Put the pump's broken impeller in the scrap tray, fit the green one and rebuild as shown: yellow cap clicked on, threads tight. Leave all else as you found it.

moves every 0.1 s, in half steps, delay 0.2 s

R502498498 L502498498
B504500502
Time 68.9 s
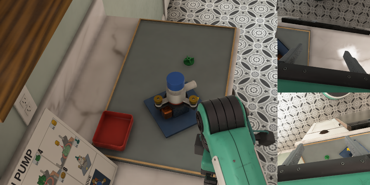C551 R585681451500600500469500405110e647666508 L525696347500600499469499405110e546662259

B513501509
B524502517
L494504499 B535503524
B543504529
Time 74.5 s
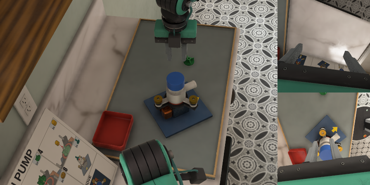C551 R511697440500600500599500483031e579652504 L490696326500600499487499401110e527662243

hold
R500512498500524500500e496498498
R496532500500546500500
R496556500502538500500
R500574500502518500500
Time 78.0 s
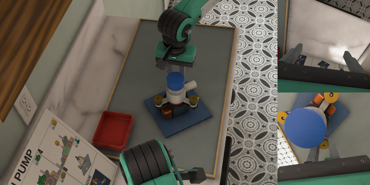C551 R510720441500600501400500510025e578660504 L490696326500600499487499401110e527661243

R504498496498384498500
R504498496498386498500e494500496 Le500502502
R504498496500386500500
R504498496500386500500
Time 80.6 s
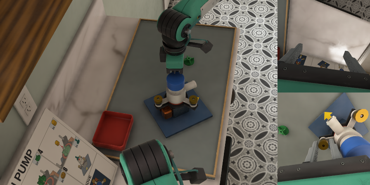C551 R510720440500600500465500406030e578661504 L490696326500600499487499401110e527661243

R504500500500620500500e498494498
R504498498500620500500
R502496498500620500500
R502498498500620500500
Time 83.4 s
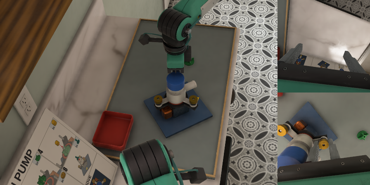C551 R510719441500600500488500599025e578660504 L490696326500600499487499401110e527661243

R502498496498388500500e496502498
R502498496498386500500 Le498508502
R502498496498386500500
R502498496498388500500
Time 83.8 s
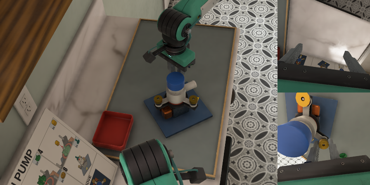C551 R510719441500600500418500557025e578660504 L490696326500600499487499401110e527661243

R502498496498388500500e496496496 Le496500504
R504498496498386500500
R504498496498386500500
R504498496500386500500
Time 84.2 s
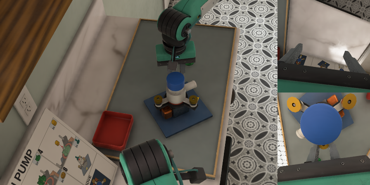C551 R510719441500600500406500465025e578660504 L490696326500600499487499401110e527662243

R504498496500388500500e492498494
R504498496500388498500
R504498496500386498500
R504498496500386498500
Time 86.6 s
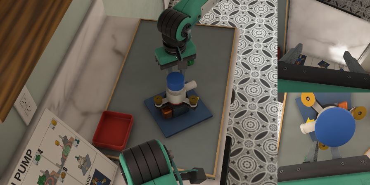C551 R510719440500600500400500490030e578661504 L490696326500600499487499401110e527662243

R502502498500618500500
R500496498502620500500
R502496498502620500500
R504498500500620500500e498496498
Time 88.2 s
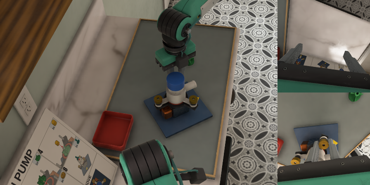C551 R510719440500600500588500547025e578660504 L490696326500600499487499401110e527662243

R502498498500410500500
R502498498500390500500e496498498
R502498498500388500500
R502498498500386500500
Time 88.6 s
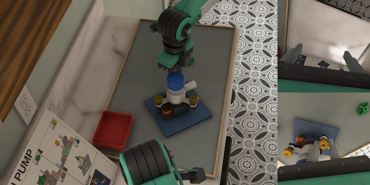C551 R510719440500600500540500592025e578660504 L490696326500600499487499401110e527662243

R502498498498386500500
R502498498498388500500e498496498
R502498498498388500500 Le500498500
R502498496498386500500
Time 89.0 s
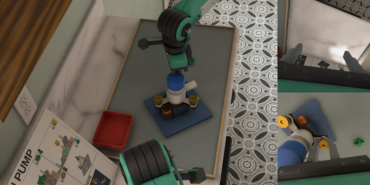C551 R510719441500600500468500595025e578660504 L490696326500600499487499401110e527662243

R502496496498386500500
R502496496498386500500
R502496496498388500500
R502496496498388500500
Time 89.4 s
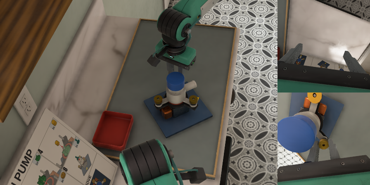C551 R510719441500600501407500538025e578660504 L490696326500600499487499401110e527662243

R504496496498388498500e494498496
R504496496498386498500
R504496496498386498500
R504496496498386500500
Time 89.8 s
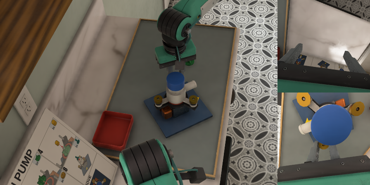C551 R510719441500600500410500456025e578660504 L490696326500600499487499401110e527661243

R504496496500388500500e496500496 Le496502504
R504496496500388500500
R504496496500386500500
R504496496500386500500e496502498
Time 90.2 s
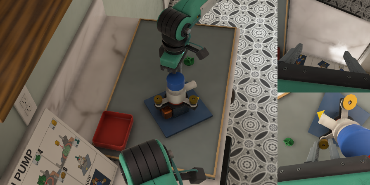C551 R510719441500600500474500404025e578661504 L490696326500600499487499401110e527661243

R504496498500396500500
R504496498500434500500
hold
hold
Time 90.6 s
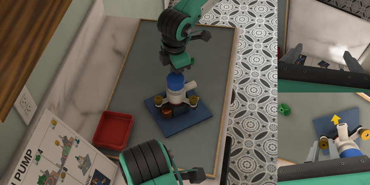C551 R510719440500600500543501409024e578661504 L490696326500600499487499401110e527661243

hold
R504496498500500500510
R504496498500500500505
hold
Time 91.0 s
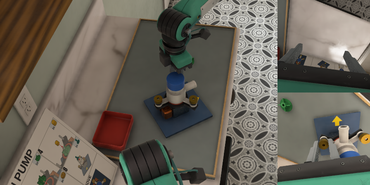C551 R510719440500600500544500410034e578661504 L490696326500600499487499401110e527661243

hold
R502500500500528500500
R502500500500574500500e496496496 Le498502502
R502498498500608500500
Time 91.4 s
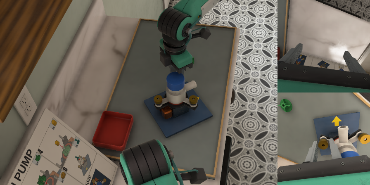C551 R510719440500600500537500407029e578661504 L490696326500600499487499401110e527661243

R502496498500618500500
R502498500500618500500
R502500500500620500500e496498498
R502498500500620500500 Le496510506
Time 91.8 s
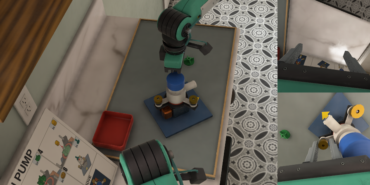C551 R510719440500600500455500411029e578661504 L490696326500600499487499401110e527661243

R502498498500620500500e496496498 Le498514506
R504500500500618500500
R502494498500618500500
R504498498500620500500e496496496
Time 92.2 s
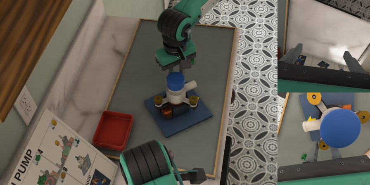C551 R510719440500600500402500479029e578660504 L490696326500600499487499401110e527662243

R502498500502620500500 Le498500502
R502498500500620500500e496500496
R500498498500618500500 Le500496500
R504500500500620500500
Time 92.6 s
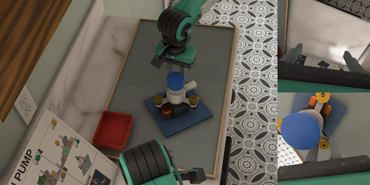C551 R510719440500600500431500572029e578658504 L490696326500600499487499401110e527662243

R500494498502620500500
R504500498500620500500
R502498498500618500500
R502498500502618500500
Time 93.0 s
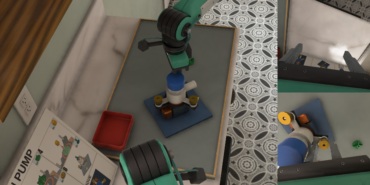C551 R510719440500600500502500600029e578660504 L490696326500600499487499401110e527662243

R502498500502620500500e494494496
R502498500500604500500
R502498498500576500500
R502498498500546500470
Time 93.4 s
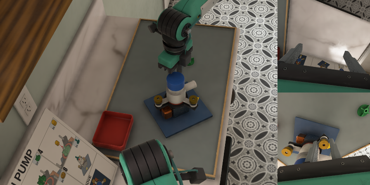C551 R510719440500600500577500564029e578659504 L490696326500600499487499401110e527661243

R502498500
hold
hold
R502498500500474500500
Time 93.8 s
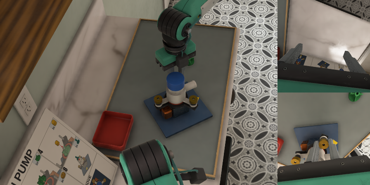C551 R510719440500600500588500547024e578659504 L490696326500600499487499401110e527661243

R502498500500430500500
R502498500500398500500e494500496
R502498498500388500500
R500498498500388500500
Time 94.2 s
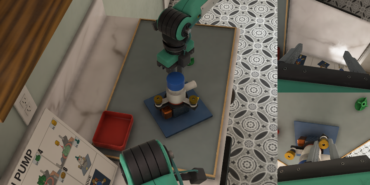C551 R510719440500600500559500581024e578660504 L490696326500600499487499401110e527661243

R500498498498388500500e494500496
R500498498498386500500 Le498508504
R500498498498386502500e498500498
R500498496498386502500
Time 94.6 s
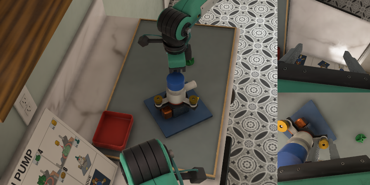C551 R510719441501600500478500598024e578660504 L490696326500600499487499401110e527661243

R502498496498388502500
R502498496498388500500
R502498496498386500500e496502498
R502498496498386500500 Le498504504
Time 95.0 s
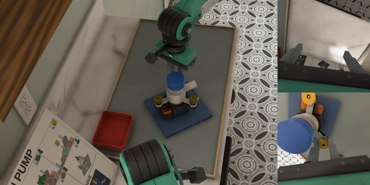C551 R510719441500600500408500539024e578660504 L490696326500600499487499401110e527661243

R502498496498388500500e494498496
R502498496500386500500 Le498510502
R504498494500386500500
R504498496500388500500
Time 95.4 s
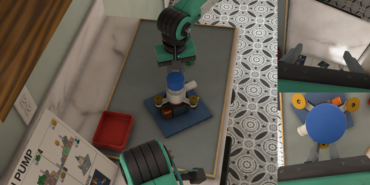C551 R510719441500600500406500466024e578660504 L490695326500600499487499401110e527661243

R504498496498386500500e498498498
R504496496498386498500
R504496498500388500500
R502494498500388500500
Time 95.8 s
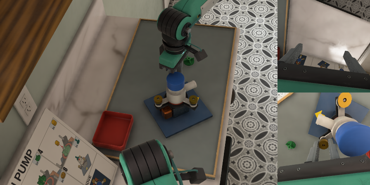C551 R510719441500600500464500407023e578660504 L490696326500600499487499401110e527663243

R502490498500386500500e492496494
R502490498500412500500e496496498
R502494498500458500500e494498496
hold
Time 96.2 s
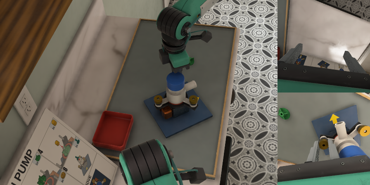C551 R510718440500600500540500408023e578660504 L490696326500600499487499401110e527662243

R502498498
hold
R502488498
R502470498500502502500
R504456498500522500500
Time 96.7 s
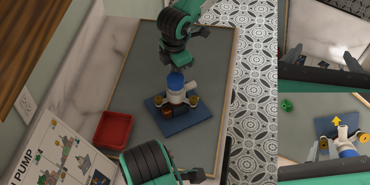C551 R510718440501600500544500410023e578660504 L490696326500600499487499401110e527662243

R504456500500552500500
R508470508500572500500
R520488522500582500500e522490512
R528502532500590500500 Le500498500
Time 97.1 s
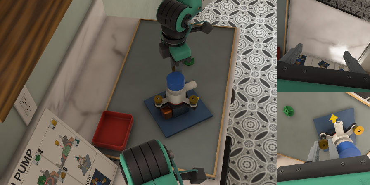C551 R510709440500600500519500402023e579657504 L490696326500600499487499401110e527662243

R533508538500600500500
R533516538500606500500
R531526534500606498500
R526534528500606498500
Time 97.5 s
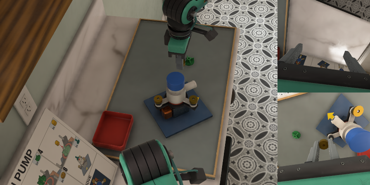C551 R516710448500600500450500413023e588658509 L490696326500600499487499401110e527661243

R522540524502606500500
R522542522502606500500e522512510
R522544522500608500500e524510510
R522544522500608500500e524512510
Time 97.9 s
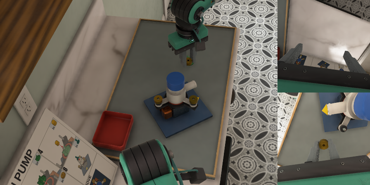C551 R522719454501600500403501475023e595661512 L490696326500600499487499401110e527661243

R520546520500608500500e522514508
R516548518502588500500
R512556512502556500500
R506552504500526502500
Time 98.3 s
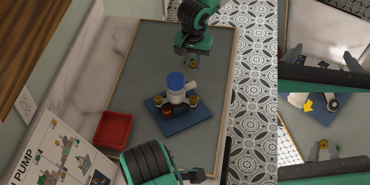C551 R526729458500600499415501552023e600664514 L490696326500600499487499401110e527661243

R504542500
R502524500500502500500
R502510498
R502502498500500500510
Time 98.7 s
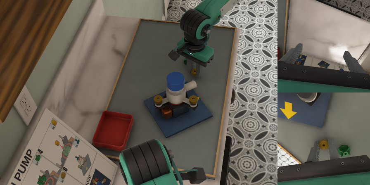C551 R527740460500600500425500566023e601667514 L490696326500600499487499401110e527661243

R502498498500500500508
hold
hold
hold
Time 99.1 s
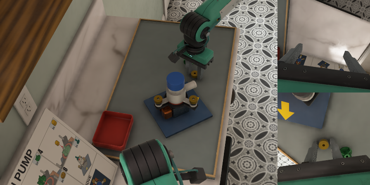C551 R527741460500600499426501567031e600667514 L490696326500600499487499401110e527661243

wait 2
R502474498500506500500
R500448496502516500500
R488424490502550500500
R472408480500586500500e470472488 Le498502504
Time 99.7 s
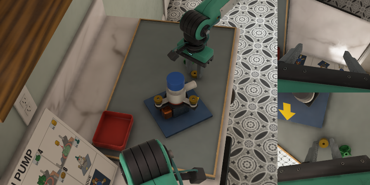C551 R526733459500600500433500574031e601666514 L490696326500600499487499401110e527661243

R458404473500604500500e450468481
R445410465502608500500e436466473
R433434457502608500500
R421456451500608500500
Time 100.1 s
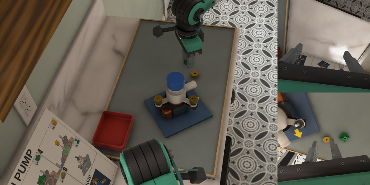C551 R516714453500600500504500600031e592659511 L490696326500600499487499401110e527661243

R415476443500608500500
R417488433500608500500
R429492419502608500500e411486433
R445492409502604502500e419484431
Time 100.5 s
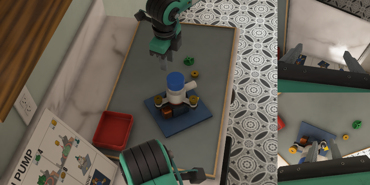C551 R499710443501600499568500573031e573656500 L490696326500600499487499401110e527661243

R463494411502594502500e433490437
R481496424500582500500e449496449
R511494444500572500500e474492470
R537498463500564502500
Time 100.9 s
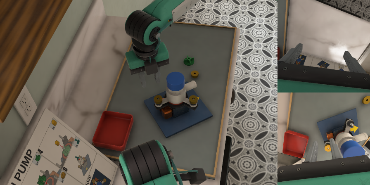C551 R489709425501600500599499511031e558653488 L490696326500600499487499401110e527661243

R538506481500550502500
R524512492500536500500
R510510496500520500500
hold
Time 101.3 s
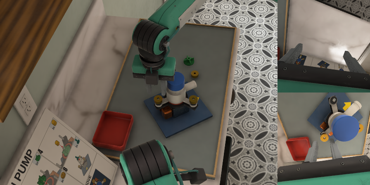C551 R495710419500600500596500473031e558653488 L491696326500600499487499401110e527661243

hold
hold
hold
hold
R502500502
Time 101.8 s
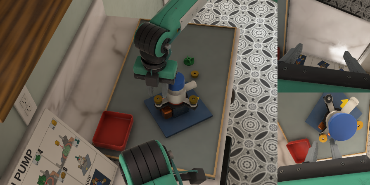C551 R495710419500600500595500470031e558653488 L490696326500600499487499401110e527661243

hold
hold
hold
R502516500500504500500
R502534500500506500500
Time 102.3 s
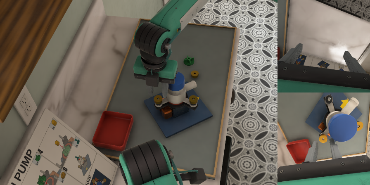C551 R495711419500600500595500470031e558653488 L490696326500600499487499401110e527661243

R502538502500506500500
R502530500
R502518500
R504508500498500500469
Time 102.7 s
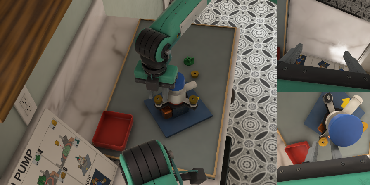C551 R495717419500600500594500466031e558656488 L490696326500600499487499401110e527661243

hold
hold
hold
hold
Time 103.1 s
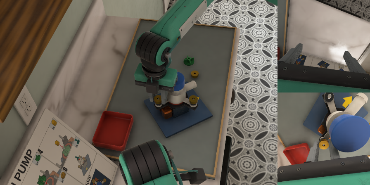C551 R495719419500600500594500466025e558657488 L490696326500600499487499401110e527661243

hold
R504498498500452500500
R504498498500404500500
R504498498500384500500
R504498498500384500500e496500496
R506498498500384500500
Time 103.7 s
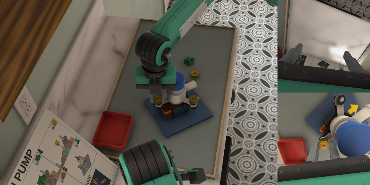C551 R495719419500600500599500511025e558658488 L490696326500600499487499401110e527661243

R506498500500384500500
R506498500500384500500
R506498500500384500500
R506498498500384500500e498500498
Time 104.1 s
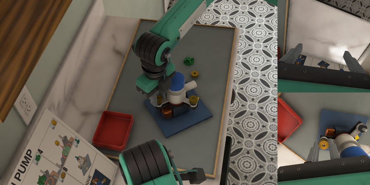C551 R495719419500600500557500582025e558659488 L490696326500600499487499401110e527661243

R506498498498384500500
R506498500498384500500
R506498500498384500500
R506498500498384500500
